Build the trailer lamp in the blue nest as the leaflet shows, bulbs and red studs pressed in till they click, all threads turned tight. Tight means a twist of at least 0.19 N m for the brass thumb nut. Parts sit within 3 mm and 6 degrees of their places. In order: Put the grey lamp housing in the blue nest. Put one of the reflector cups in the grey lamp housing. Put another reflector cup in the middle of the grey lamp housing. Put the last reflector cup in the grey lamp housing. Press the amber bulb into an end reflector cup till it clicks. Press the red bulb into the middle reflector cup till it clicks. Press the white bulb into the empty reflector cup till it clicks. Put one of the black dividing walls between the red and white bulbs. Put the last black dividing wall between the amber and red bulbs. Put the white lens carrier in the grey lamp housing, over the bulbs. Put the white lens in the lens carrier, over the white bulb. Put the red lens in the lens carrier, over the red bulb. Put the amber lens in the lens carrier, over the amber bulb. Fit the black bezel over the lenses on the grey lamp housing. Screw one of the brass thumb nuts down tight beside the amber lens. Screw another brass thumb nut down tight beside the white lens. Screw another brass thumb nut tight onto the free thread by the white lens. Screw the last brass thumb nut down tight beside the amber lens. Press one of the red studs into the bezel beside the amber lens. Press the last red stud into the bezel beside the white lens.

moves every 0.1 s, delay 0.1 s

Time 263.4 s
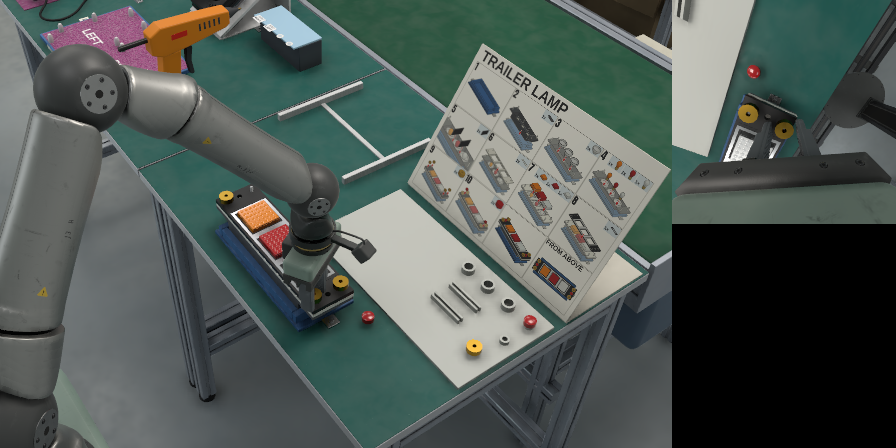C545 R495755465500600500468500405034e433636439

R500499500500446500500
R500500499500446500500
R500500500500446500500e511496488
R500500500500446500500
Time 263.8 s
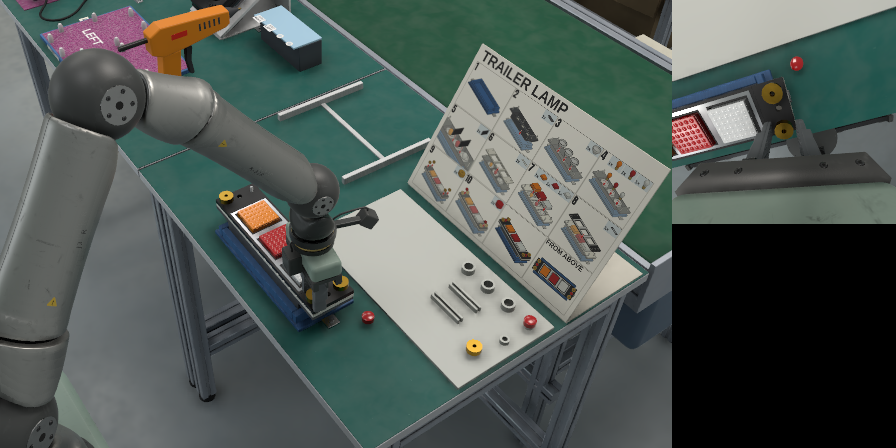C545 R495755465500600500558500418034e440632431

R500500500500447500500
R500500500500447500500
R500500500500446500500
R500500500500446500500
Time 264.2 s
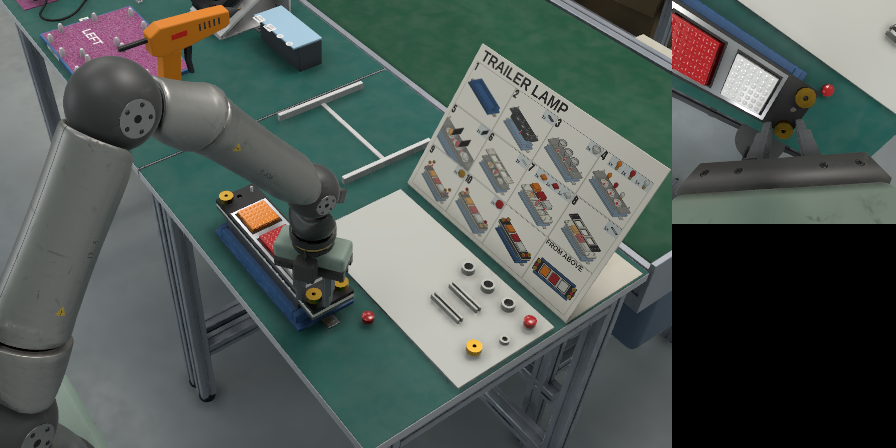C545 R495755465500600500597500477034e445631427

R500500500500446500500
R500499500500446500500e510499490
R500499500500446500500
R499500500500446500500
